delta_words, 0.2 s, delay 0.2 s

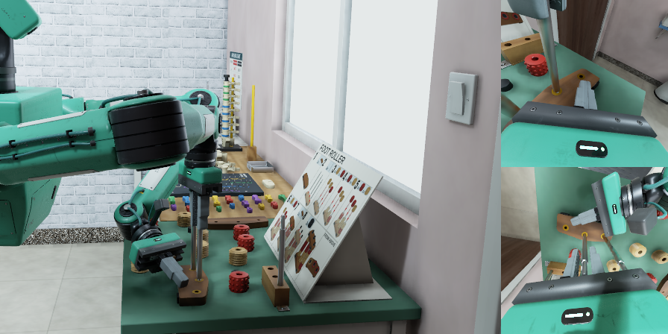R -96 376 1234, 0 100 0, -52 0 86, 21. L -128 492 1197, 61 39 -69, -75 1 -66, 0. Camera 523, 1 20 98, 100 -3 0

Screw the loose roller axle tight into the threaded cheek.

R right 0 ccw 6 close 21 L down 7 tipaway 1 tipleft 1
